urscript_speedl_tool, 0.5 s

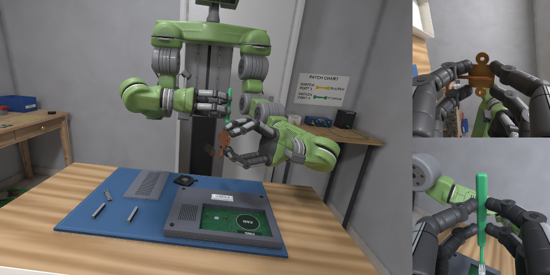R 64 97 603, 99 6 9, 10 -41 -91, 6, tips 18 -10 146, 18 12 146, -18 11 146, -18 -11 145. L 63 144 438, -96 -16 -23, 13 -98 14, 19, tips 18 17 146, 18 -19 146, -18 -19 146, -18 19 146. Base. Camera 426, 2 31 95, 100 -7 0

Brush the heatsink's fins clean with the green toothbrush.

speedl(in_tool([-0.001, -0.001, 0.000, 0.01, -0.01, 0.00]), a=5) # right
rq_move(255) # right
set_thumb([0.000, 0.000, 0.000]) # right
set_index([0.000, 0.000, 0.000]) # right
set_middle([0.000, 0.000, 0.000]) # right
set_ring([0.000, 0.000, 0.000]) # right
speedl(in_tool([-0.038, -0.036, -0.017, 0.10, -0.23, 0.13]), a=5) # left
rq_move(246) # left
set_thumb([0.000, 0.000, 0.000]) # left
set_index([0.000, 0.000, 0.000]) # left
set_middle([0.000, 0.000, 0.000]) # left
set_ring([0.000, 0.000, 0.000]) # left
set_base([0.000, 0.000, 0.000])
